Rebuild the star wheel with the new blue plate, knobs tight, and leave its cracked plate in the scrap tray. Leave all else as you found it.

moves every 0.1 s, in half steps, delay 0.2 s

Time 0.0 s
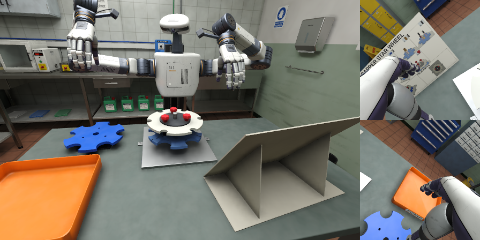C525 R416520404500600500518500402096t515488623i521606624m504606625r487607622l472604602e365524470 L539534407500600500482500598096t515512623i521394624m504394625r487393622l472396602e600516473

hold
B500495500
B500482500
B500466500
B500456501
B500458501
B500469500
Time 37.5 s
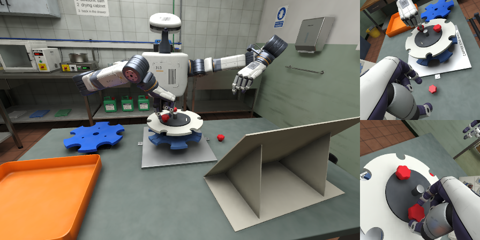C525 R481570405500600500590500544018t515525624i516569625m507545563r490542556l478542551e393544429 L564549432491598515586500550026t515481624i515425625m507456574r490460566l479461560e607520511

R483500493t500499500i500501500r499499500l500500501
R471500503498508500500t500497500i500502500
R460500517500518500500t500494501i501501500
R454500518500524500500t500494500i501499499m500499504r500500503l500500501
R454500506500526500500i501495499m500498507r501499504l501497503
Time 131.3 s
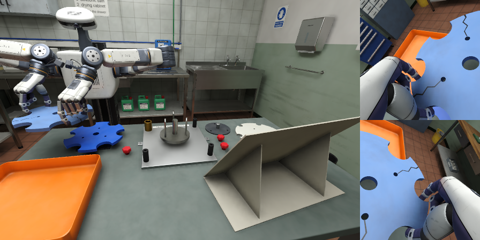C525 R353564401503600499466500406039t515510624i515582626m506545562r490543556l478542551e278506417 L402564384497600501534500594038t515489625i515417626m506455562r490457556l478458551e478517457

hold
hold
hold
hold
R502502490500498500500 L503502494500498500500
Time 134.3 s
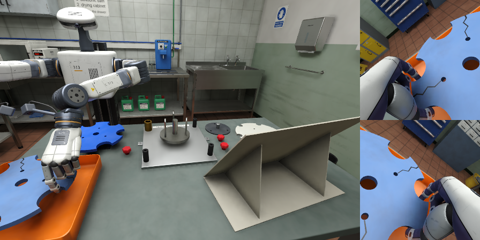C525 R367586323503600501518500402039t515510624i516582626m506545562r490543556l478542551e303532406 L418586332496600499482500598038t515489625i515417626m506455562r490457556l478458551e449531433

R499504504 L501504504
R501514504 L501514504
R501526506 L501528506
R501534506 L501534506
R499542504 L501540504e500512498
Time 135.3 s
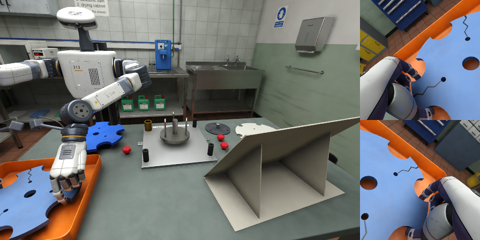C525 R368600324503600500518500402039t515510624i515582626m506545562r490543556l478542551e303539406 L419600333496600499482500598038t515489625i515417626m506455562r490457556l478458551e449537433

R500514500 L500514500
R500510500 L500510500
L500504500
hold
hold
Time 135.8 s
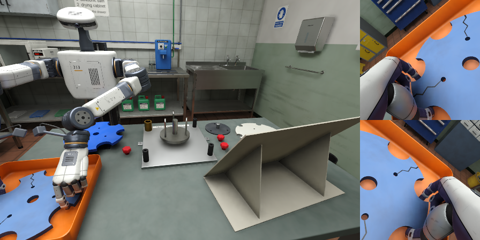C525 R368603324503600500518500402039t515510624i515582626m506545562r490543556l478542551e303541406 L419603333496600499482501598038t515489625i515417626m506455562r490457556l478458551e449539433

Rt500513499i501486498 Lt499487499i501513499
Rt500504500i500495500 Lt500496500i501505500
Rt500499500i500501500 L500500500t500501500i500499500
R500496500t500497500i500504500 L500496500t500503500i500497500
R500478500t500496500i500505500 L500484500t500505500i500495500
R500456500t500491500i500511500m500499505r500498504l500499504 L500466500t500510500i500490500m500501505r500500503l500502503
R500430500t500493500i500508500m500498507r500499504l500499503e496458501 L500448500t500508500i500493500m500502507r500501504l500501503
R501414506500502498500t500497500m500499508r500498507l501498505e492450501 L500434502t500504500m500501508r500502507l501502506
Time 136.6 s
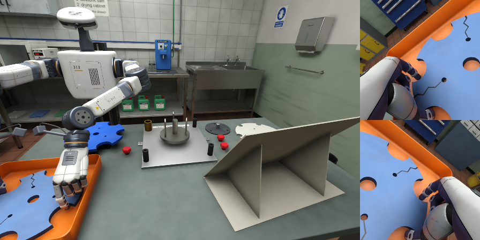C525 R368601324503600500518500402046t515505624i515587626m506545562r490543556l478541551e303539406 L419601333496600499482501598046t515494625i515412626m506455562r490457556l478458551e450538433

R502406533501508496500m500500506l500500503e473438503 L501420508502506502500m500500506r500501504l501501504
R504418566503514496500m500500505r500500503l500500503 L502418521502510502500m500500505r500499503l500500503
R508446599501518494500r500500502 L507430550499516504500r500500502l500500502e562458538
R512478624501520494500r500500502l501500502 L509454583499520508500r500500502e589468557
R512498636501520494500r500500502 L515480604501522508500e601482571
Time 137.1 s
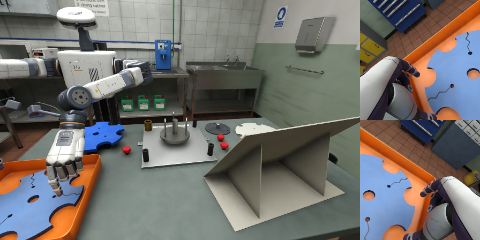C525 R368581332505600501511500401054t515500624i515594626m506543573r490541564l478540557e295525407 L419583336495600499487500599054t515500625i515407626m506457573r490458563l478460557e456528437

R514500637501520494500 L514494610501522508500r500501501l500500501e594496574
R512502636501520492500r500500501l500499501 L512502610502524509500r500501501e587504579
R511502638501520492500 L510502612502524509500r500501501e577506579
R513500639501520494500 L512502612502524509500l501501501e570510582
R514500637501520494500 L512502610502522509500e564508585
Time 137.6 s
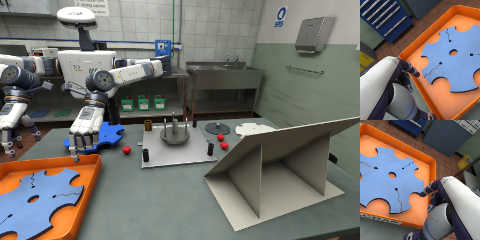C525 R371579366512599498493499400054t515500624i515594626m506543574r490541566l478539559e286519410 L422579362489599500506500600054t515500625i515407626m506457574r490460565l478460559e479527456

R514502637501520494500 L513502606502522509500
R512502634501520494500 L510502599502522509500
R512502624501518494500e554488496 L508502589503520507500
R512504614501518494500 L508504579503516507500
R511508598501516496500 L507512564503514505500
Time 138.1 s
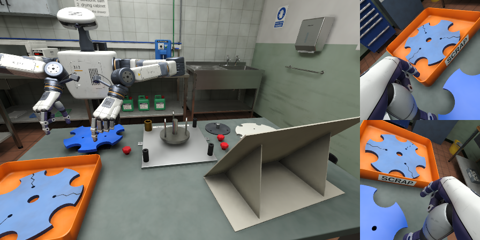C525 R374579399517598495476499403054t515500624i515594626m506543574r490540566l478539559e294517409 L424579388483598504525501597054t515500625i515407626m506457574r490460566l479461560e492530476

R508516579500512498500 L505522548503512505500
R506530546 L504532525
R503538519 L501534508
R500530502 L498524500
R500512500502500498500
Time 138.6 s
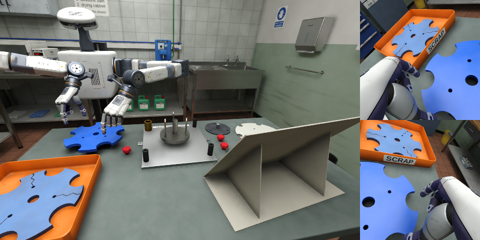C525 R376583418519598492467499406054t515500624i515594626m506543574r490540566l478539559e305519408 L426584401480598507534500594054t515500625i515407626m506457574r490460566l479461560e496533485

hold
hold
R500500500
R500510498 L500508498
R498524498 L500524500
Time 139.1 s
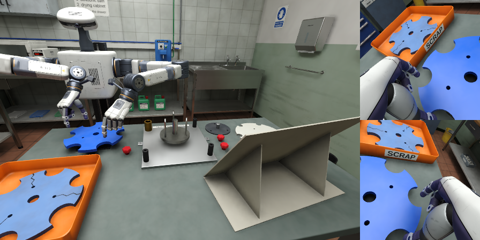C525 R376586419520598494467500406054t515500624i515594626m506543574r490540566l478539559e305520408 L426586401480598507534500594054t515500625i515407626m506457574r490460566l479461560e496534484

R498538500e509514498 L500538500e499504496
R498542500 L500542500
R500538500 L500538500
R500534500 L500534500
R500522500 L500520500
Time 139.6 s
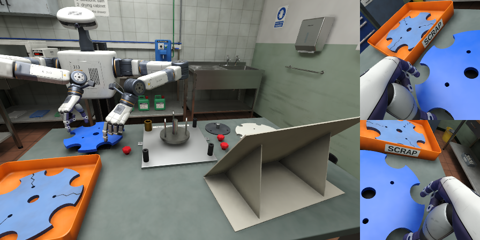C525 R376593418520598494467500406054t515500624i515594626m506543574r490540566l478539559e306524407 L426593401480598507534500594054t515500625i515407626m506457574r490460566l479461560e496535484

L500510500
hold
L500500500
R500500500
Rt500505500i500496500 Lt500496500i500504500
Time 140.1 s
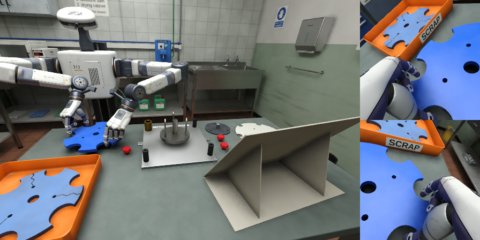C525 R376597418520598494467501406053t515500624i515593626m506543574r490540566l478539559e307526407 L426597401480598507534500594053t515500625i515407626m506457574r490460566l479461560e496536483

hold
Rt500504500i500496500 Li500504500
Rt500504500i500496500 Lt500497500i500504500
Rt500504500i500496500 Lt500496500
Rt500504500i500496500 Li500504500
Rt500504500i500495500 Lt500497500i500504500
Rt500504500 Lt500497500
Rt500499500i500501500 Lt500497500i500499500
Rt500505500i500494500m500500499r500500499 Lt500501500
Rt500512499i500487499m500500497r500500497l501501498 Lt500495500i500506500m500500499l500500499
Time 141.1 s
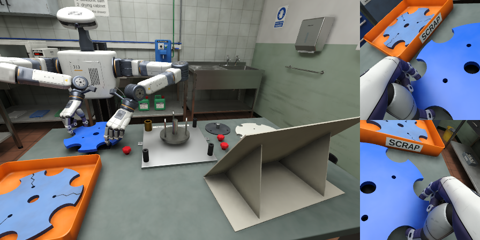C525 R376597418520598494467501406039t515510624i515584626m506543573r490540566l478539559e307526407 L426597401480598507534500594041t515492625i515415626m506457574r490460566l479461560e496536483

Rt501518498i501482498 Lt500489499i500514499m500500497r500500497l500500497
R500498500m500500497r500500497l501501497 L500498500t501483499i501518498l501500497
R500490500t501519498i501482498m500500497r500500497 L500490500m500500497r500500497
R500478500m500500497r500500497l500500498 L500478500t500482498i501518498m500500497r500500497l501499497
R498464500m500500497r500500497l500500498 L500462500m500500497
R496452499 L498452498t501482498m500500497r500500497l500500498
R489440494m500500497r500501497l500501498 L491440492m500500497r500500497l500500498
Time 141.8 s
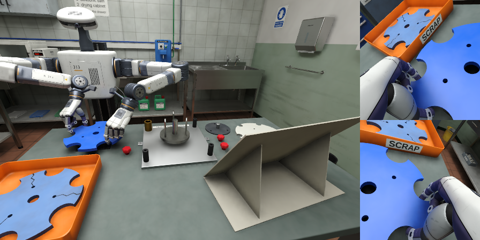C525 R376595418520598494467501406038t515511624i515583625m506543568r490540561l479540555e306524407 L425594401480598507534500594038t515490625i515418626m506457569r490460561l479461555e496535484

R482434489e464458510 L484434487
R467432478m500500497r500501498l500501498e445454514 L470432476m500500497r500499498l500499498
R457436470 L457434468
R448442462m500501498r500501498l500501498 L448442460e472464444
R444450459 L446450460t500482498m500499499r499499499l500499499
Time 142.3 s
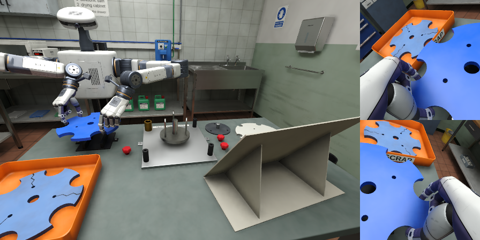C525 R372579415520598493467500406038t515511624i515583625m506543564r490541557l478541552e295515410 L421579397480598507534500594038t516490625i515418626m506457565r491460558l479460552e493530478

R448456462 L452458463
R455464467 L457462468
R464468473 L467468472m500499499r500499499
R469474478 L472472477
R477478484 L479478482
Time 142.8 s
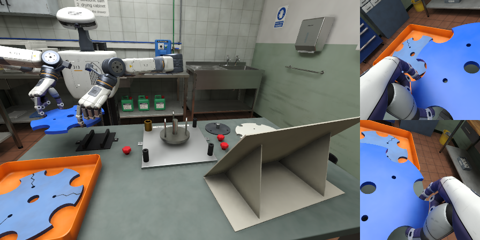C525 R359568406520598494467501406038t515511624i515583625m506544563r490542556l478542551e277512415 L409568388480598507534500594038t515490625i515418626m506456563r490459557l478459551e485524465

R482484489 L484484487
R491490494
R496496497 L498498498
L502500500
hold
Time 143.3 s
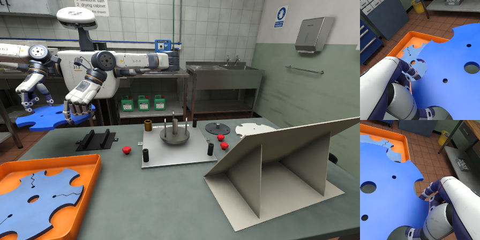C525 R355564402520598494467501406038t515511624i515583625m506544563r490542556l478542551e272512417 L404564384480598507534500594039t515490625i515418626m506455562r490458556l478459551e482522461

hold
B500502500
B500508500
B500517500
B500527500
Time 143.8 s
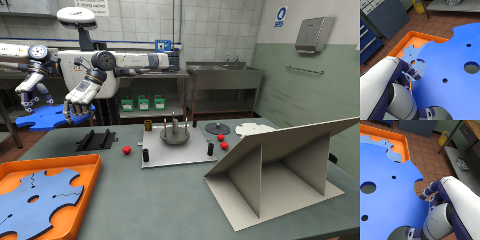C525 R355564402520598494467501406038t515511624i515583625m506544563r490542556l478542551e273512417 L405564385480598507534500594039t515490625i515418626m506455562r490458556l478459551e484522461

B500536500
B500544500
Rt500518498i502482498m500501500r499501500 B500551500
B500557499
B500563499
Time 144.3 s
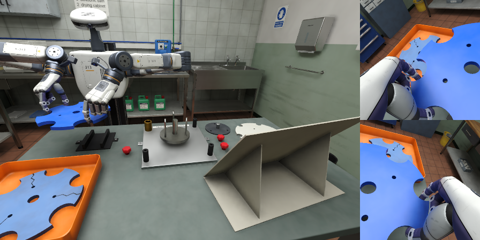C525 R375564406520598494467501406038t515511624i515583625m506545563r490542556l478542551e292512421 L424564388480598507534500594039t515490625i515418626m506455562r490458556l478459551e503522465

B500567500
B499569500
B499570500
R498498502498500500500 B500571500
B500571500
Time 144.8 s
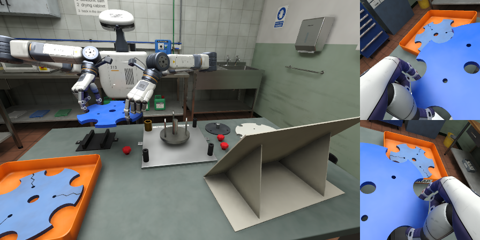C525 R410564413520598494466501406039t515511624i516583625m506545563r489543556l478542551e327512427 L460564395480598507534500594039t515490625i515418626m506455562r490458556l478459551e538522471

B500569499
Lt499482498i502518498r500499499 B500565499
B500561500
B500555500
B500549500
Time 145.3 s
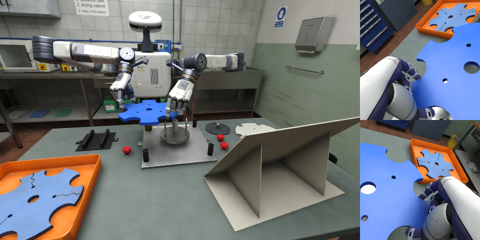C525 R446564419519598493466500406039t515511624i516583625m506545563r489543556l478542551e362512434 L495564401480598507534500594039t515490625i516418626m506455562r490457556l478459551e573522478

B500542500
R496498501500500500500 B499534500
B499525500
B500516500
L496498499500500498500 B501507500
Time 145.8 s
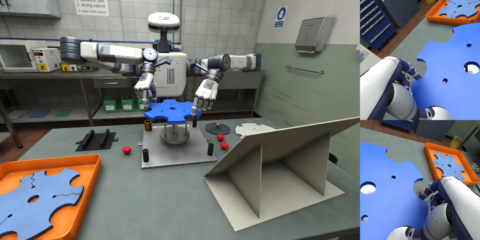C525 R466564423519598493466500406039t515511624i516583625m506545563r489543556l478542551e383512438 L516564405480598507534500594039t515490625i516418626m506455562r490457556l478459551e594522482

hold
hold
hold
hold
hold
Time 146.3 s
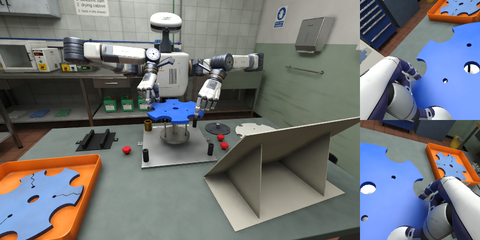C525 R467564423520598493466500406039t515511624i516583625m506545563r489543556l478542551e385512438 L516564405481598507534500594039t515490625i516418626m506455562r490457556l478459551e595522482

hold
hold
hold
hold
hold
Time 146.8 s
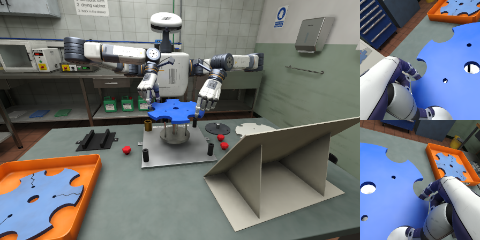C525 R467564423520598493466500406039t515511624i516583625m506545563r489543556l478542551e385512438 L517564405480598507534500594039t515490625i516418626m506455562r490457556l478459551e595522482

R498506498 L498506500
R496512497 L496512497
R494518497 L496518497500500500500
R496516499 L498516500
L500510502
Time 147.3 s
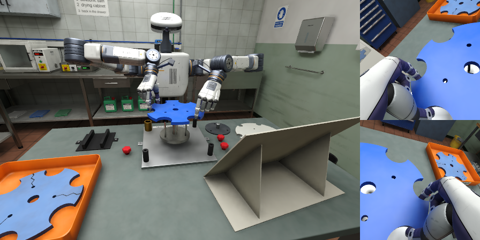C525 R467567422520598493466500406039t515511624i516583625m506545563r489543556l478542551e384513437 L516567405480598507533500594039t515490625i516418626m506455562r490457556l478459551e595523481

R500502502
hold
hold
R500500500
R500502500 L500502498
R500506500 L500506498
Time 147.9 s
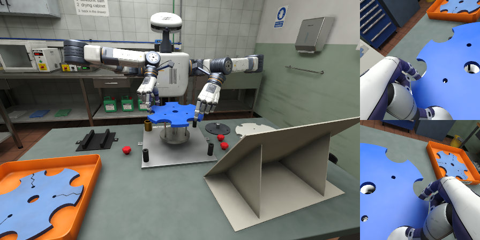C525 R467568422519598493466500406039t515511624i516583625m506545563r489543556l478542551e384514437 L516568405480598507533500594039t515490625i516418626m506455562r490457556l478459551e595524481

R500512502 L500512500
R500516502 L500516502
R500518502 L500520502
R500524500 L500524500
R500534500 L500532500
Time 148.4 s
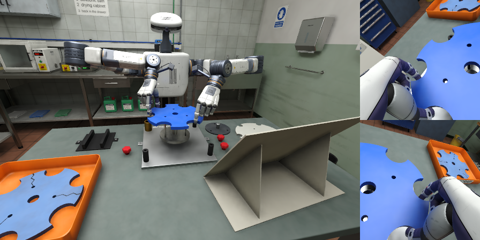C525 R467572422519598493466500406039t515511624i516583625m506545563r489543556l478542551e385516436 L516572405480598507533500594039t515490625i516418626m506455562r490457556l478459551e595525481

R500544502 L500542500t501482498
R500550502e503520492 L500552502
R498552500 L500554500e499516496
R498550500 L502552500
R500544500 L500542500
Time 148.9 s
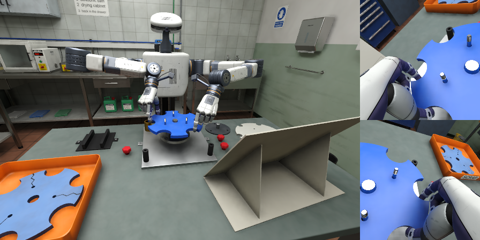C525 R467583422519598493466500406039t515511624i516583625m506545563r489543556l478542551e386521434 L516583405480598507534500594039t515490625i516418626m506455562r490457556l478459551e596530480

R500540502 L500538502
R500530500 L500528500
R500522502t501518498i500482498 L500524502
R500510500 L500512500
hold
